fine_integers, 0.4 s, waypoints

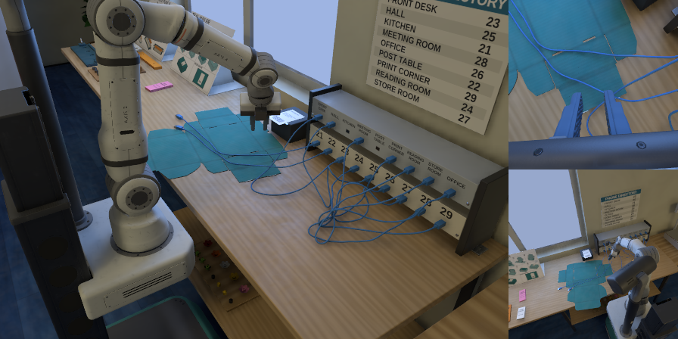R 466 54 175, 21 36 -91, 87 -50 0, 25. Base. Camera -147 -878 745, 45 71 -55, 84 -54 0
46554,5375,17460,-24845,-14427,-5436,2472,0,0,0

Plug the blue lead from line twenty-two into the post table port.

43121,21161,14908,-20359,-19240,-4451,2472,-7,0,0
